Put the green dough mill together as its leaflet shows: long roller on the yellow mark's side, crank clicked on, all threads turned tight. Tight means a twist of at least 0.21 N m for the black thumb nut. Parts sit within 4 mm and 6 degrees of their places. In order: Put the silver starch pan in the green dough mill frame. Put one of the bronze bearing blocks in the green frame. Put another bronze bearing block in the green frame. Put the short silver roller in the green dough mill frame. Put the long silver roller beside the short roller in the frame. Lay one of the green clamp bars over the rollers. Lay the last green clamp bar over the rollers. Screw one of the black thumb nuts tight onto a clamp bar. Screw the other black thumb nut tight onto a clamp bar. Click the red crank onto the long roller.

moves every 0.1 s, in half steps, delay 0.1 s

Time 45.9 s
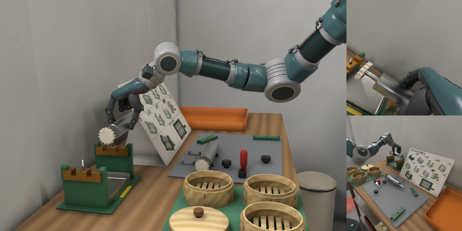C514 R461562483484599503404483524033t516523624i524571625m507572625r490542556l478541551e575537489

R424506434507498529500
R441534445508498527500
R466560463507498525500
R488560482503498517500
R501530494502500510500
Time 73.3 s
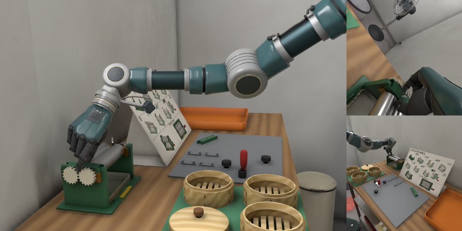C514 R444577448461592507481499402011t516531624i515567625m506545563r490543556l478542551e545528466

Rt499491501i500504500m500499505r500500503
Rt498490501i500502500m500500506r500499504l501498505
Rt498490501m500500506r500499503l500499503
Rt498491501m500500502r500497504l501499506
R508490501t498485501i500505500m500500502r500498504
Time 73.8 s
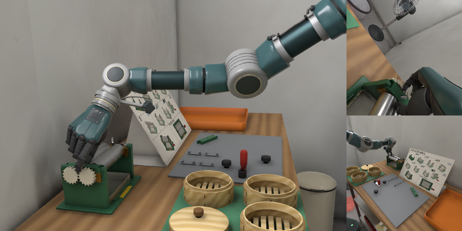C514 R444577447461592507481499402017t516526623i515571625m506545569r490542560l478540555e545528466

R516462503t498485501m500500502r500498503l501499504
R523436508498508499500t499494500i500503500r500500502
R527428518498520499500t501503500m500499503r500500502
R532440532500530500500t501506500
R538464547501534498500
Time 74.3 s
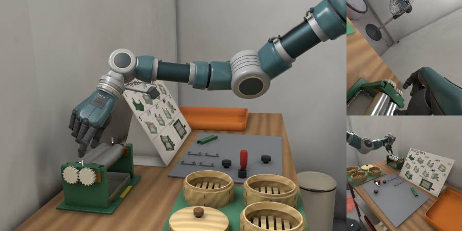C514 R447566450462592509474499403031t514514624i515575625m506544573r490540565l479539559e550530473

R546486560501536498500e553518543
R550500570500536500500e560520542
R554506574500536500500
R556508577500536500500
R554508576500536500500
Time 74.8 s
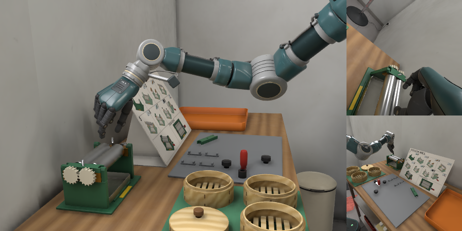C514 R460562467468592521444499417026t515518624i515575625m506544574r490540566l479539560e566534486

R554508574500536500500
R554508574500536500500
R554510576501538498500e554512515
R554510576501538498500e551514509
R554510576501536498500e550512507
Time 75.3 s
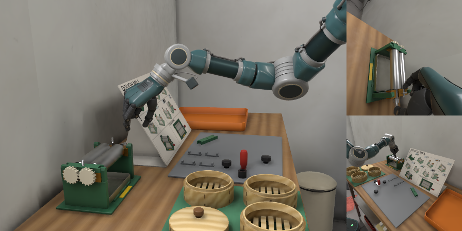C514 R474565489477593530419499441026t515518624i515575625m506544574r490540566l479539560e583537494

R554508576502536501500
R554508576502536501500
R554510576501536498500
R553508578501536498500
R554508576500536500500
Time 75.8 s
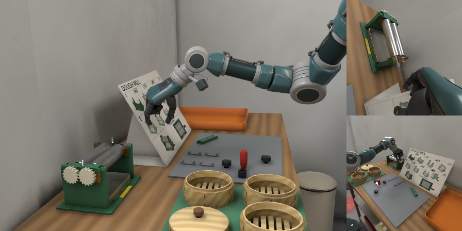C514 R488568511489593535404499472026t515518624i515575625m506544574r490540566l479539560e596540495

R556508577500536500500
R556508577503538499500
R553508578503538499500
R551508577501536498500
R551510577500536500500
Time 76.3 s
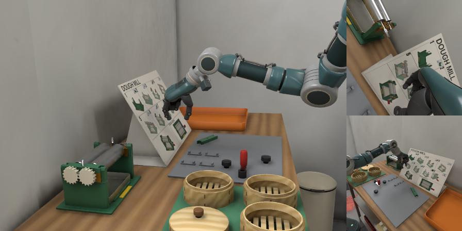C514 R503571533501593537400499506026t515518624i515575625m506544574r490540566l479539560e604542493

R552510575500536500500
R552512575501536498500
R549516572503536499500
R546526564502536501500
R541538555500536500500
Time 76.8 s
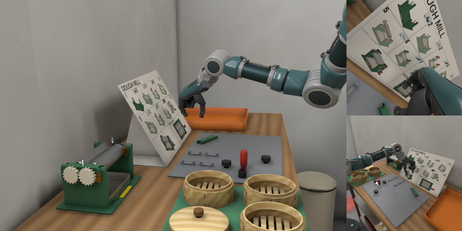C514 R517574554514593533408500539026t515518624i515575625m506544574r490540566l479539560e605543493

R534550548501536498500
R529558539503534499500
R523566528502526501500
R517556516500518500500
R508528506
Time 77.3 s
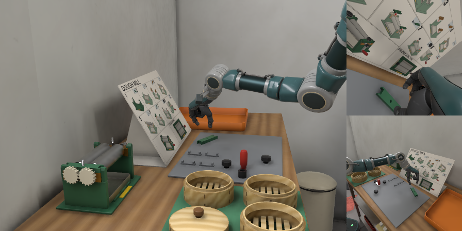C514 R526589567523593527425500566026t515518624i515575625m506544574r490540566l479539560e601545490

hold
hold
hold
R501500498
R504510502502500501500
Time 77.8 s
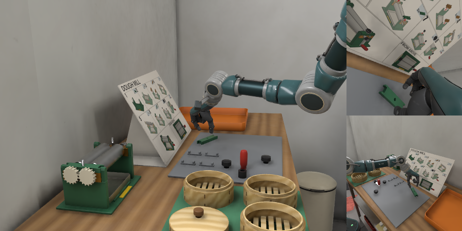C514 R527592568525593526427500568026t515518624i515575625m506544574r490540566l479539560e600545489

R509530509
R512544512503500499500t500505500i500496500
R513542510
R510528507t500509500i500492500
R505514502t500511500i500489500
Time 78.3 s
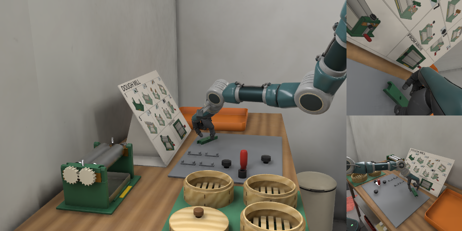C514 R529601570525593527427500568022t515522625i515572625m506544574r490540566l479539560e599546489

R503504499t500505500i500494500
Rt501508498i501495499m500500499r500501500l500500499
Rt502514496i502489497m500500497r500501498l500500498
Rt503522493i503481493r500500497l501500497
Rm500500497r500500497
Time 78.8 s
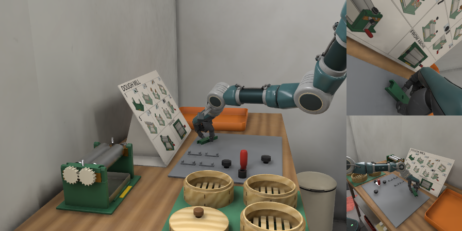C514 R529602571525593528427499568010t514529624i515565625m507544573r490540565l479539559e598545489

R503484497t502520494i503481494m500500497r500500497l501501497
R503446497i503481494m500500497r500500497
R501406498t502517495i503483495m500500497r500500497l500500498
R502390496t502519494i503481493m500500497r500500497l500500498
R502388496m500500497l500500498
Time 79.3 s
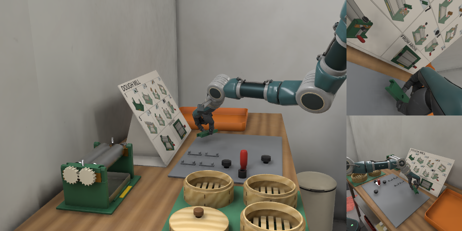C514 R529593571525593528427499568008t515531624i516564625m507544568r491540560l479540555e601545490

R499388497m500500497r499501498l500501498
R496392494500496500500m500500497
R492398488500488500500
R486410478500476500500m500501499r500501499l500501499
R480426471500468500500
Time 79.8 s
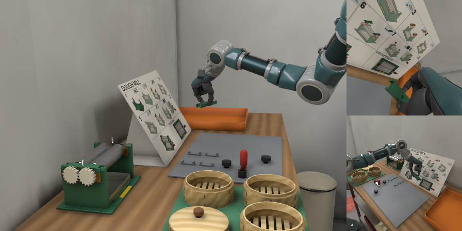C514 R528564570523593529424499565008t515530624i515564625m507544563r490541558l479540552e603539496

R472442466498464499500
R464454458498464499500r500501499
R458464451500464500500
R452474441500462500500
R447480437500462500500
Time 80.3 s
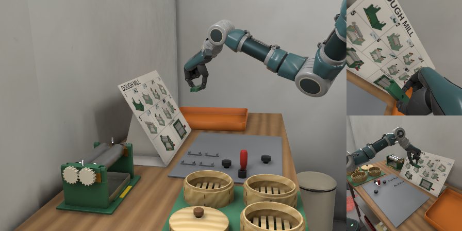C514 R520549560513593535407499538009t515530624i515564625m507545563r490542556l478541551e603535500

R444484434499464502500
R442486433499464502500
R440486432500464500500
R440486432500462500500
R442486433497462501500
